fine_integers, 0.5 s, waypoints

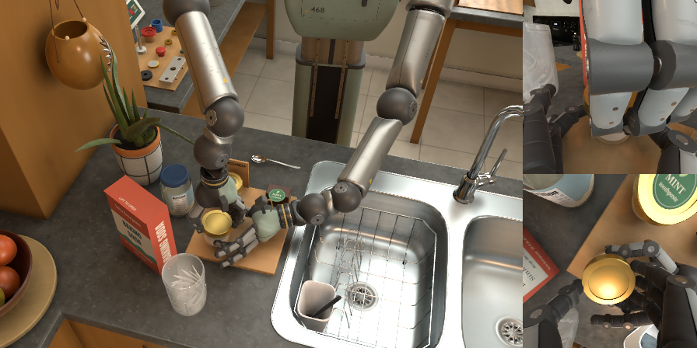R 669 -241 80, 1 -1 -100, -54 84 -1, 66, tips 0 -43 145, 23 35 146, 0 40 147, -23 33 146. L 672 -240 43, 29 -95 -16, -96 -29 0, 52, tips 0 40 144, 23 -78 145, 0 -30 146, -23 -78 145. Base. Camera 1390 -50 1062, -67 -8 -74, -13 99 0
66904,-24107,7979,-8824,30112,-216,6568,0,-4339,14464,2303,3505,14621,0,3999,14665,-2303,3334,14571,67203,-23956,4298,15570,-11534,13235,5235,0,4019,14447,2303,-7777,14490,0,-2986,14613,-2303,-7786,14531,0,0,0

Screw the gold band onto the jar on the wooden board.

67067,-23938,7926,1797,31263,-77,5070,0,-1617,13928,2303,2302,14413,0,2037,14350,-2303,2377,14388,67271,-24030,4233,15606,-11524,13222,3768,0,853,13575,2303,-7778,14486,0,1385,12585,-2303,-7771,14541,-6,-9,-1
